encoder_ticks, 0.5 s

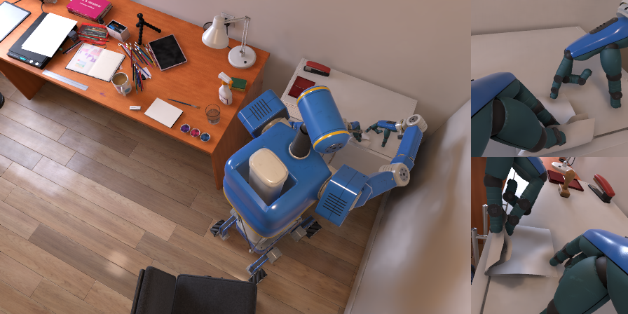R joints 59 25 -43 46 95 -88 -59, 598 -85 815, -35 -3 -94, 4 100 -4, 68, tips 15 -13 123, 15 97 126, 6 44 74. L joints 19 11 -39 116 -1 -85 94, 513 -46 845, 18 -61 -77, -86 -48 19, 0, tips 15 -38 126, 16 -53 126, 7 -45 62. Torso joints 578. Base. Camera -474 -287 2389, 25 33 -91, 78 -63 -1
2717,2332,1560,2570,3124,1048,1373,68,15,-13,123,15,97,126,6,44,74,2265,2169,1608,3365,2036,1083,3117,0,15,-38,126,16,-53,126,7,-45,62,578,0,0,2048

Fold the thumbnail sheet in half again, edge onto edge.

2719,2329,1553,2562,3117,1047,1372,65,15,-12,123,15,91,127,6,44,75,2325,2188,1712,3264,2307,1058,3129,0,17,-53,120,19,-39,121,7,-45,62,578,0,0,2048
